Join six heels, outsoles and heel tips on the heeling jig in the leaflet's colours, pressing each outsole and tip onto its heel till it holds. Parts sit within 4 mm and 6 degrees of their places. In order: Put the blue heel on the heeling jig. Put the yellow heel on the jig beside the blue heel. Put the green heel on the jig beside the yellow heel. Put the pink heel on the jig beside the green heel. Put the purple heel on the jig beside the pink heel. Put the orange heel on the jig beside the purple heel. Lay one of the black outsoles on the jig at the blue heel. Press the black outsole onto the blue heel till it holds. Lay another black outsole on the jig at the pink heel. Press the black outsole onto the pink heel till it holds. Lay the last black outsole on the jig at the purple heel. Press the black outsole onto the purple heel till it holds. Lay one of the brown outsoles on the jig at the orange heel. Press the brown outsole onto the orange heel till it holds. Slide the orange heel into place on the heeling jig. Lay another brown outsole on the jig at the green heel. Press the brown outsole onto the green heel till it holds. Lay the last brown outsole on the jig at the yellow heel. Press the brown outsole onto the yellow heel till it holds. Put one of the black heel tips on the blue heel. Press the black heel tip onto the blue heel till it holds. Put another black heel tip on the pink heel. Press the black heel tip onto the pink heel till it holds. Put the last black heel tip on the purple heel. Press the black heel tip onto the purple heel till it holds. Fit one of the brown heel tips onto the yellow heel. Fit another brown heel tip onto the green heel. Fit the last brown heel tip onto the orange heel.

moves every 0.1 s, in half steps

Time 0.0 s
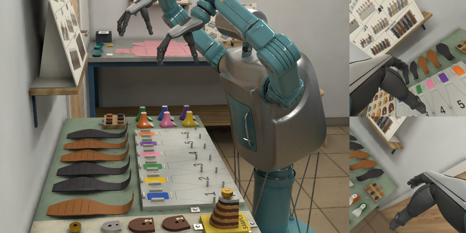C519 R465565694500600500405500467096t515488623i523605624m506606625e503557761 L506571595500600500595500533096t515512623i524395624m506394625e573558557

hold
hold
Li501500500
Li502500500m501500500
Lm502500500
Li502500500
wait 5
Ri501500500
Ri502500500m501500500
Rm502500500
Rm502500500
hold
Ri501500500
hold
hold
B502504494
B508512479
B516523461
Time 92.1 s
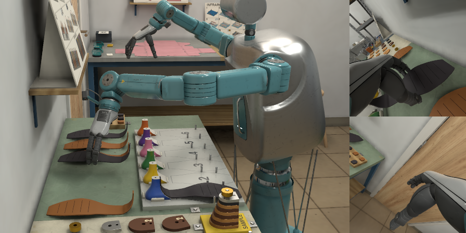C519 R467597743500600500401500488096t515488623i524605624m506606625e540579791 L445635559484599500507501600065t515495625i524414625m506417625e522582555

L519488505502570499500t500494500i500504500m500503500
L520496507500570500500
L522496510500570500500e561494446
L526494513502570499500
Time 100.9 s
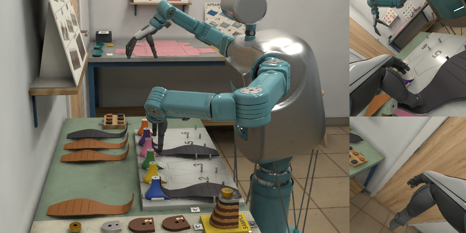C519 R467597743500600500401500488096t515488623i524605624m506606625e540579791 L490638598497598518513518402078t517500625i524407625m506407625e553588531

hold
L502510499t497500500
L505494497506502499500
L518480492502502496500t497500500
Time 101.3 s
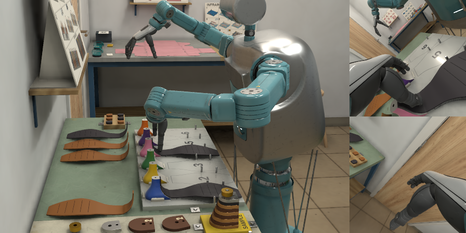C519 R466597743500600500401500488096t515488623i524605624m506606625e540579791 L491637597498598518513518403078t515499625i524407625m506407625e553588531

L539470484495504491500
L566482473485504486500t501500500
L580502467480504482500
L579518468480504482500
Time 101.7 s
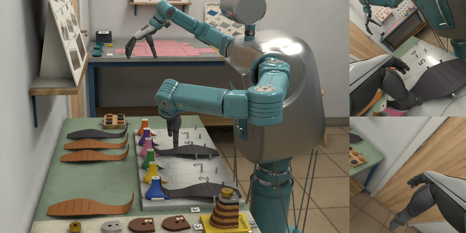C519 R467597743500600500401500488096t515488623i524605624m506606625e540579791 L505635591509599507511506401078t515499625i524407625m506407625e561586529

L562526475484504484500
L536532486
L513530495
L502518499499500498500
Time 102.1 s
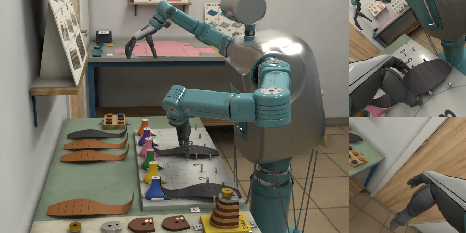C519 R467597743500600500401500488096t515488623i524605624m506606625e540579791 L512641588514599502510500401078t515499625i524407625m506407625e565586527

L498506501
hold
hold
Lt500499500i500503500m500503500
Lt500496500i500506500m500505500
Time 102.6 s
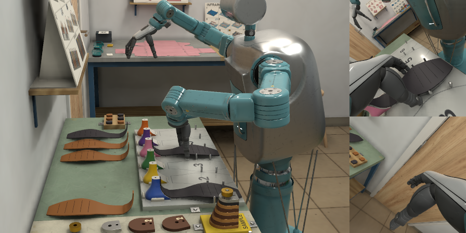C519 R467597743500600500401500488096t515488623i524605624m506606625e540579791 L512641589515599501510500401076t515499625i524408625m506408625e565587528

Lm500505500
Lt500496500i500501500m500505500
Lt500496500m500505500
Lt500501500m500505500
Lt500499500i499503500m500501500
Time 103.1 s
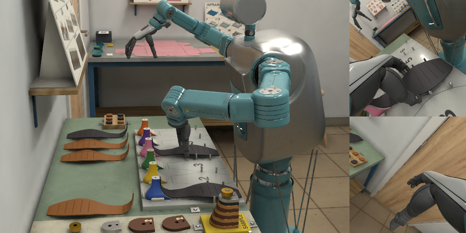C519 R467597743500600500401500488096t515488623i524605624m506606625e540579791 L512641589515599501510500401070t515496625i524409625m506413625e565587528

Lt500495500i499505500m500502499
hold
L499496498t500494500i500505501m500504500
L499490498t501495500
L500486500
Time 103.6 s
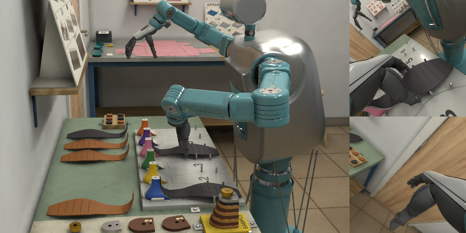C519 R467597743500600500401500488096t515488623i524605624m506606625e540579791 L512640589515599501510500401067t515494624i524410626m506414625e565586528

L502486499
Li500505500
Lt500498500i500504500
hold
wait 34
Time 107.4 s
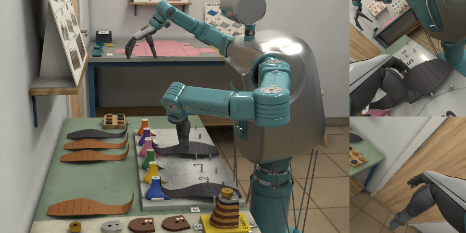C519 R467597743500600500401500488096t515488623i524605624m506606625e540579791 L512639589515599502511500401061t515489624i524411626m506415626e565586528

L499506498e500496500
L497510499e496494500
L499508498
Lt500497500i500507500m500505499
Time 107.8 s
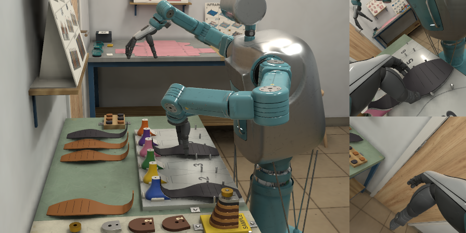C519 R467597743500600500401500488096t515488623i524605624m506606625e540579791 L512640589515599501510500401061t515489625i524411626m506415626e564585528

hold
L500500500
Li499506500
hold
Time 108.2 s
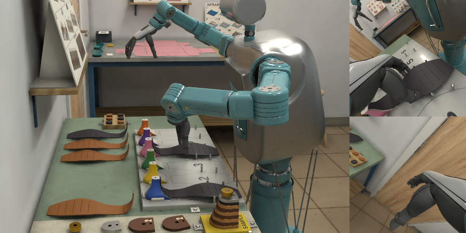C519 R467597743500600500401500488096t515488623i524605624m506606625e540579791 L512640589515599501510500401059t515489625i524413625m506417625e564585528

Lt500497500
hold
Li500504500m500503500
Lt500499500i500502500m500501500
Lt500501500i500499500m500499500
Li500499500m500499500
Lt500503500i500498500m500498500
Lt500504500i500498500m500498500
Lt500507500i500496500m500495500
Lt500512500i500492500m500492500
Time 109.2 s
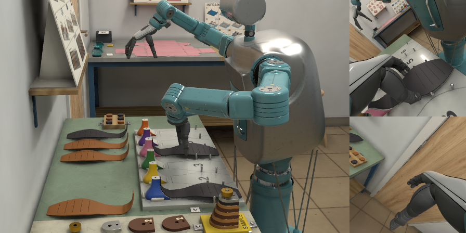C519 R467597743500600500401500488096t515488623i524605624m506606625e540579791 L512640589515599501510500401066t515492625i524409625m506413625e564585528

Lt500513499i500494500
Lt500507500i500498500
Lt500501500i500502500m500498500
Lt500498500
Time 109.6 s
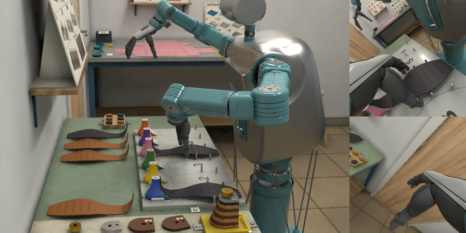C519 R467597743500600500401500488096t515488623i524605624m506606625e540579791 L512640589515599501510500401080t515501624i524406625m506406625e564585528

hold
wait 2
L500484500
L500464500
L500446500
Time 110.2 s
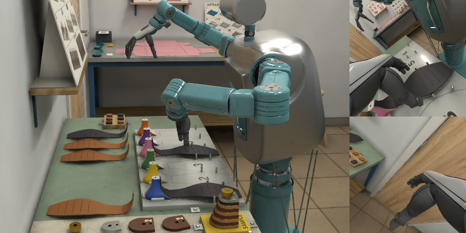C519 R467597743500600500401500488096t515488623i524605624m506606625e540579791 L512635589514599501510500401080t515501624i524406625m506406625e565584528

L500438500
L500438500
L500448500
L500470500
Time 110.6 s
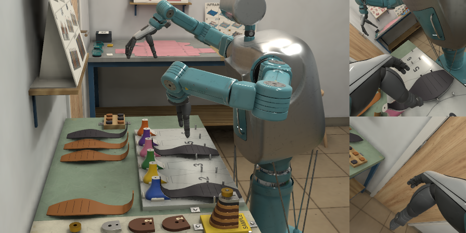C519 R467597743500600500401500488096t515488623i524605624m506606625e540579791 L512623589514599501510500401080t515501624i524406625m506406625e565582528

hold
hold
hold
B500502500
B500509500
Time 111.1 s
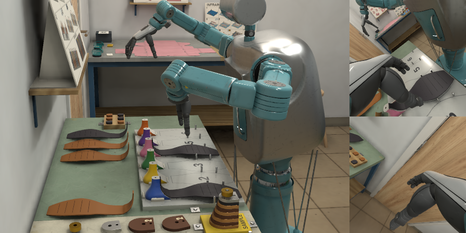C519 R467597743500600500401500488096t515488623i524605624m506606625e540579791 L512622589515599501510500401080t515501624i524406625m506406625e564582527

B500519500
B500529500
B500538500
B500547500
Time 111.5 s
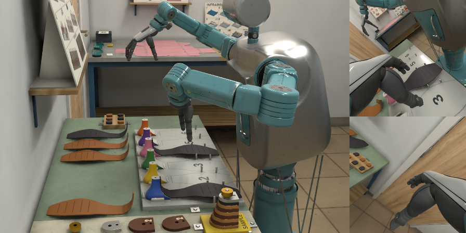C519 R468597729500600500401500488096t515488623i524605624m506606625e541579780 L514623575515599501510500401080t515501624i524406625m506406625e566582516

B500554500
B500559500
B500563499
B499565499
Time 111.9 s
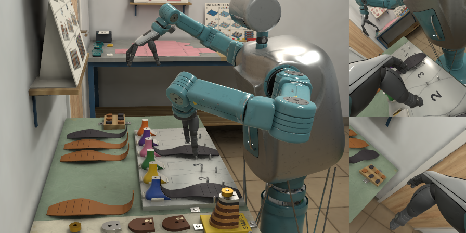C519 R472597703500600500401500488096t515488623i524605624m506606625e544579754 L517623548515599501510500401080t515501624i524406625m506406625e569582491

B499567500
B500567500
B500565500
B500562500
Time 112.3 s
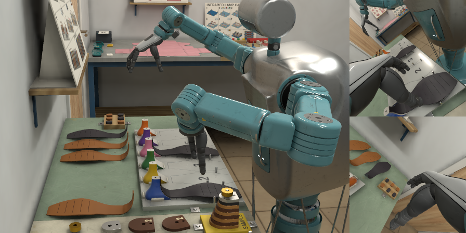C519 R475597673500600500401500488096t515488623i524605624m506606625e548579725 L520623519515599501510500401080t515501624i524406625m506406625e572582461

B500558500
B500552499
B500544500
B500536500
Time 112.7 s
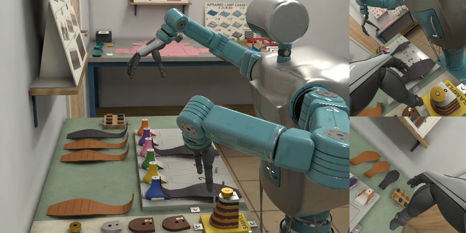C519 R478597652500600500401500488096t515488623i524605624m506606625e551579702 L523623498515599501510500401080t515501624i524406625m506406625e575582438

B500528500
B500518500
B500508500
hold
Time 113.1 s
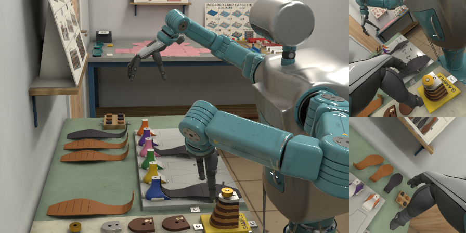C519 R479597645500600500401500488096t515488623i524605624m506606625e552579693 L524623491515599501510500401080t515501624i524406625m506406625e576582430

hold
hold
hold
hold
hold
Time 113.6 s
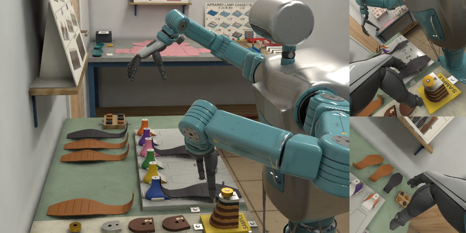C519 R479597646500600500401500488096t515488623i524605624m506606625e552579694 L524623491515599501510500401080t515501624i524406625m506406625e576582430

R479518496498522501500t500504501i500493501m500496500 L493484488498484501500
R454538492496546500500t500509501i500492501m500490500 L485468474497466502500
R434558485494568501500t500511501i500493501m500489500 L474460455496442505500
R421570484492582502500t500506500i500495500m500495500 L465458444494424506500
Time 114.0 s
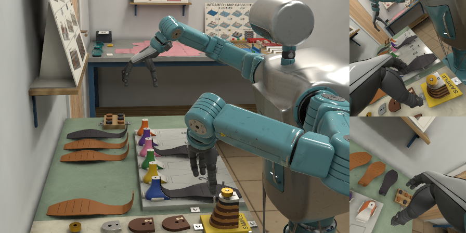C519 R470604644499600497402500518087t515496624i524598625m506598625e544580690 L521617486513599502534498406080t515501624i524406625m506406625e582581429

R419578480491590505500t500501500i500499500 L463458436494416506500
R420582477494590506500t500508501i500494500m500496500e406518430 L463458436494416506500
R419580473495590507500t500501500i500499500m500498500e403520413 L463458436494414506500
R418574471496590509500t500507500i500498500m500497500e406524398 L462458439492416507500
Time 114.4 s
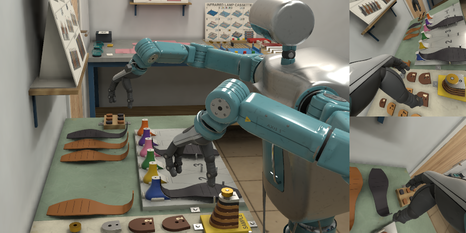C519 R453621639493600494433500574076t515502625i524593626m506594625e524584675 L512608473507600504582497443080t515501624i524406625m506406625e590581428

R417562469498584508500t500497500i500501500m501500500e416526387 L464460442491420505500
R420550470498574508500i500501500e423522376 L467464447493426504500
R439546475500558507500e447520392 L470468453494434506500
R462542483501536506500 L474472460494442506500
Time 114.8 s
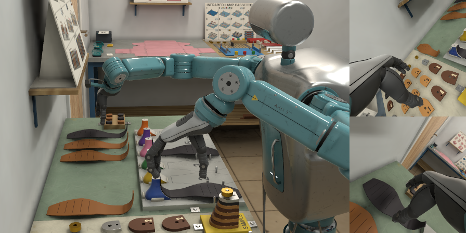C519 R437632633486599497480500598080t515499625i524594626m507594625e509589651 L505600461501600502600499495080t515501624i524406625m506406625e589579428

R482530492502518503500m499500500 L484480472495460503500
R493516500 L493492488
hold
R500500500 L501500502500500500500
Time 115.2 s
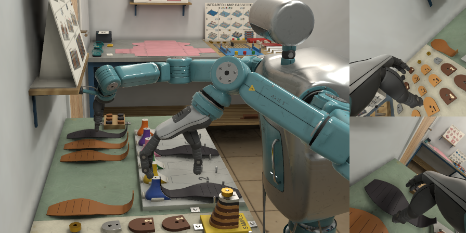C519 R435637632485599499488499599080t515499625i524594626m506594625e507591646 L503598457500600500599500513080t515501624i524406625m506406625e586578429

hold
hold
R500506500
R500518500498500501500
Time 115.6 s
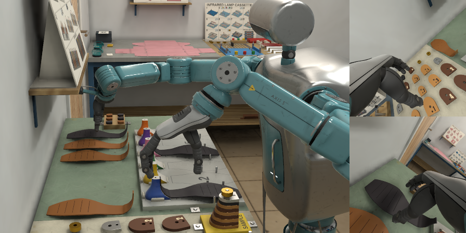C519 R434637632484599499488499599080t515499625i524594626m506594625e507591646 L503598457500600500599500513080t515501624i524406625m506406625e586578429

R500530500498498501500
R500536500
R499532498
R499526498
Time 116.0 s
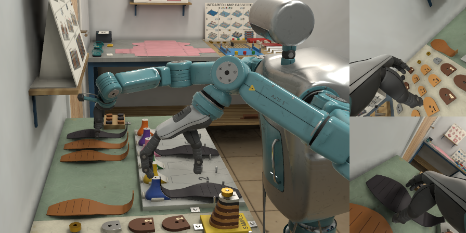C519 R434644632484599499487499599080t515499625i524594626m506594625e508594646 L503598457500600500599500513080t515501624i524406625m506406625e586578428

R500516500
hold
hold
Rm500501500
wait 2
R498502501
Rm501501500
hold
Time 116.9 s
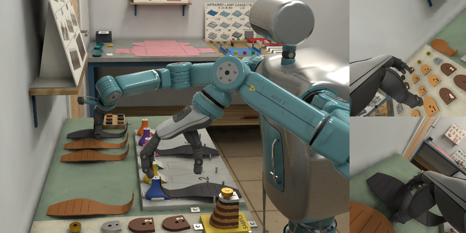C519 R434646632484599499487499599080t515499625i524594626m507594625e508595646 L503598457500600500599500513080t515501624i524406625m506406625e586578429

R500502500
hold
hold
R500504500
Rm499500501
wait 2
R501502502
R501500502
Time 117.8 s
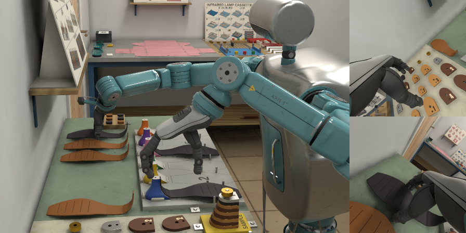C519 R434646632484599499487499599080t515499625i524594626m507594626e508595646 L503598457500600500599500513080t515501624i524406625m506406625e586578429

R500498500m499500500
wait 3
Rm501500500
hold
hold
Rt500503500i500496500m500496500
hold
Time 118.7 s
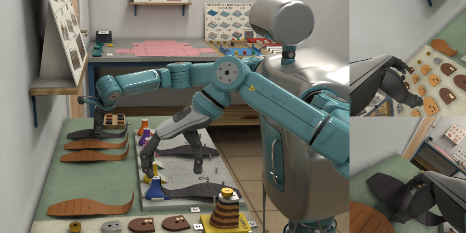C519 R434645632484599499487499599079t515499625i524594626m507594626e508595646 L503598457500600500599500513080t515501624i524406625m506406625e586578429

Ri500496500m500496500
Rt500502500i500496500m500495500
Rt500502500i500496500m500495500
Rt500499500i500501500m500495500
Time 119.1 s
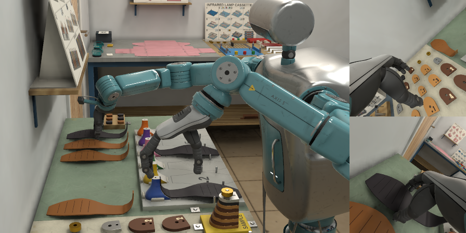C519 R434645632484599499487499599072t515502625i524589625m507588626e508595646 L503598457500600500599500513080t515501624i524406625m506406625e586578429

Rt500498500m500495500
Rm500495500
Rt500498500m500495500
Rm500495500
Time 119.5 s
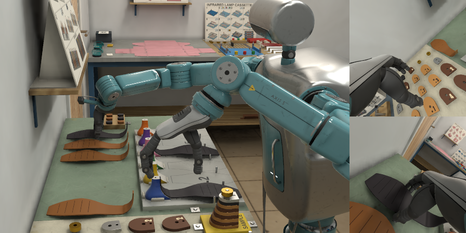C519 R434645632484599499487499599072t515500625i524591626m507582626e508595646 L503598457500600500599500513080t515501624i524406625m506406625e586578429

Rt500498500m500494500
Rm500494500
Rt500503500i500499500m500499499
Rt500508501i500497500m500499499
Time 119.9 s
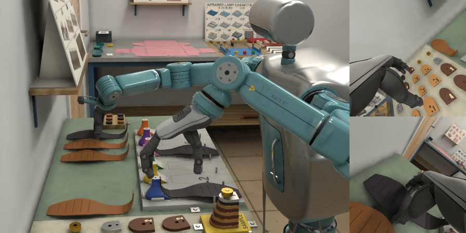C519 R434645632484599499487499599072t515497625i524591626m506578626e508595646 L503598457500600500599500513080t515501624i524406625m506406625e586578429

R500488500m500500499
R500470500i500497500m500497499
R504452500500490500500t500504500m500496499
R513440499500474500500t500503500m500495499e511468542
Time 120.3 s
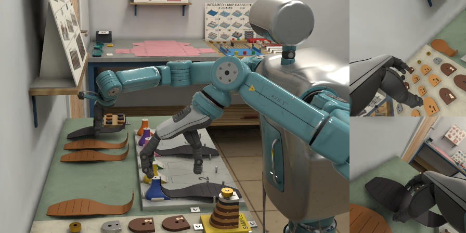C519 R435640632484599498484499599067t515501625i524588626m507580625e508593648 L503598457500600500599500513080t515501624i524406625m506406625e586578429

R522444499500458500500e524468565 L500500500
R530460496500442500500t500504500i500499500
R536476495499432498500
R538484494499428498500t500505500
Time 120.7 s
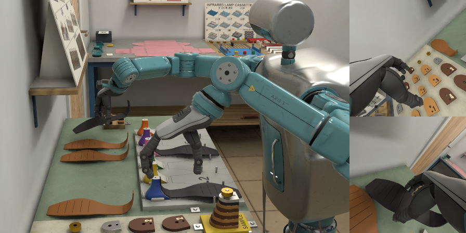C519 R441631631486599492447499585066t515501625i524587625m507579625e515588663 L503598457500600500599500513080t515501624i524406625m506406625e586578429

R538486494499428498500i500499500m500495499
R539488491500428500500i500498500
R540488489500430500500t499505500e556490560
R543486487499430498500
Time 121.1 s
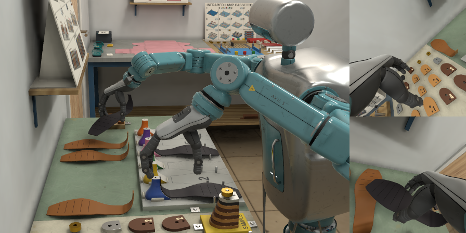C519 R449628629492599487412499547065t515502625i524586625m507578625e526587677 L503598457500600500599500513080t515501624i524406625m506406625e586578429

R548486479499428498500
R555488471499428498500t500506500i500498500m500494499
R565488460499430498500
R577488446499430498500
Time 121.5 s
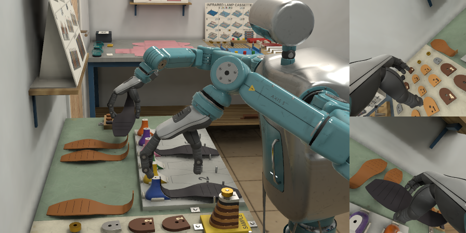C519 R462625623500599485400499496064t515502624i524585625m507577625e536587685 L503598457500600500599500513080t515501624i524406625m506406625e586578428

R585488439500428500500
R585490439500428500500
R582494450499428498500
R578502464498428497500e514496508
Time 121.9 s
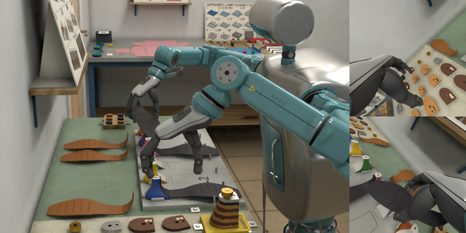C519 R480623611506599488416499446063t515503624i524584625m507577625e540586688 L503598457500600500599500513080t515501624i524406625m506406625e586578428

R576506479499428498500t500507501i500498500m500494500e518496511
R571510491499430498500
R567514500501430497500
R566518506501428497500
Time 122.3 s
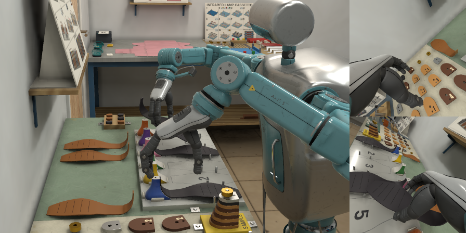C519 R496625609512599493454499411061t515503625i524583625m507576626e544586690 L503598457500600500599500513080t515501624i524406625m506406625e586578428

R568520509499428498500
R568520509499428498500
R556526509501438497500
R535534505501458497500
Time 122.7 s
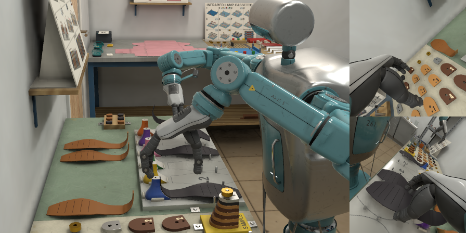C519 R509630611513599499502499400061t515504625i524583625m507576626e544589690 L503598457500600500599500513080t515501624i524406625m506406625e586578429

R518530503501478497500
R507514500
hold
R500500500
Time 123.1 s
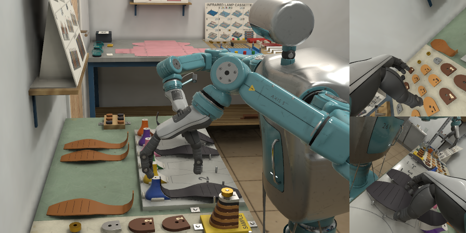C519 R512634611514599501512499401060t515504625i524583625m507576626e543590690 L503598457500600500599500513080t515501624i524406625m506406625e586578429

hold
R496504500500500493500
R486510496501502478500
R481518495501502467500e456510472
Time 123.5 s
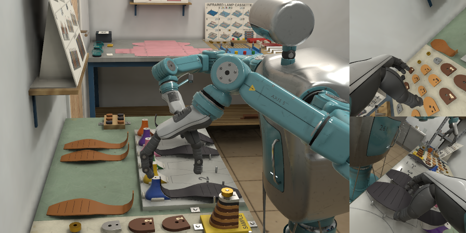C519 R510635611524597501511498401060t515504625i524583625m507576626e541591688 L503598457500600500599500513080t515501624i524406625m506406625e586578429

R482524497502502464500
R487522498501500474500
R495520499502500487500
R497514499
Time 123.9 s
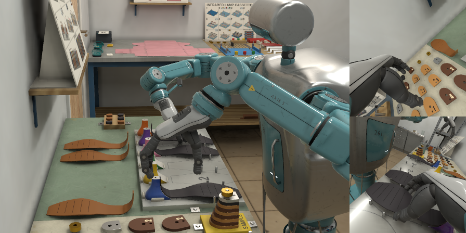C519 R509639611540592502511498401062t515503625i524583625m507577626e534594683 L503598457500600500599500513080t515501624i524406625m506406625e586578429

R499510498
R500508500
hold
hold
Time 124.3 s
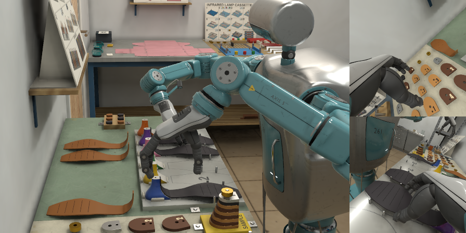C519 R509641610539592502511498401064t515501625i524583625m507578627e534594683 L503598457500600500599500513080t515501624i524406625m506406625e586578429

hold
Rt500504500m500496499
Rt500501500m500499500
Rt500499500i500501500m500501500
Rt500499500i500502500m500501500
Rt500498500i500503500m500502500
Rt500498500i500504500m500502499
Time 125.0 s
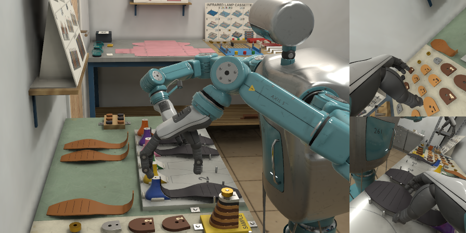C519 R509641610539592502511498401068t515499624i524585625m507581627e534594683 L503598457500600500599500513080t515501624i524406625m506406625e586578429

Rt500495500i500510500m500509499
Rt500496500m500512499
Rt500499500i500505500m500511499
Rt500502500
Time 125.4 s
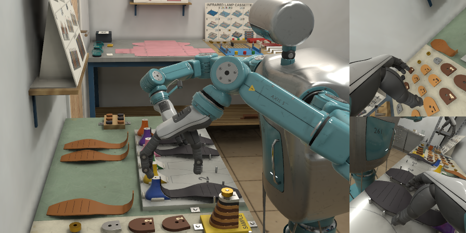C519 R509641611539592503511498401082t515495624i524593626m507592626e534594683 L503598457500600500599500513080t515501624i524406625m506406625e586578429

R497492499498500501500t500504500i499500500m500502500
R497476499t500504500
R484468488493502511500t500503500
R460470470482502529500
